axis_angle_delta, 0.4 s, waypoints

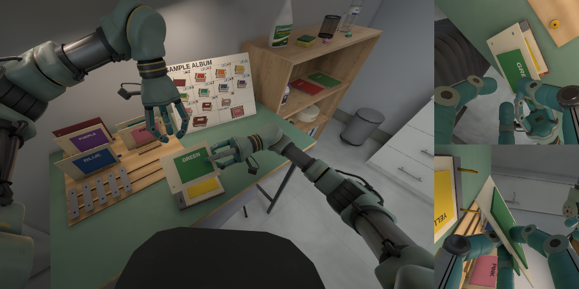R 447 52 123, -40 91 -8, 32 23 92, 0, tips 0 -7 146, 9 6 147, -6 1 145. L 436 147 243, -23 -11 -97, 86 45 -26, 26, tips 0 22 147, 18 -10 147, -18 -10 147. Base. Camera 107 5 559, 68 4 -73, 5 -100 0

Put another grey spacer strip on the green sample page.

right position: 0.2 -2.3 -2.2; rotation: -0.53 0.84 -0.07 29.1; gripper: 1.9; thumb: 0.0 1.8 -1.2; index: -2.7 -1.7 -2.1; middle: 2.4 -1.2 -1.9
left position: -0.5 5.7 -5.4; rotation: 0.22 0.11 0.97 29.1; gripper: 4.4; thumb: 0.0 0.8 0.0; index: 0.8 -0.4 0.0; middle: -0.9 -0.5 0.0
base: 0.0 0.0 0.0
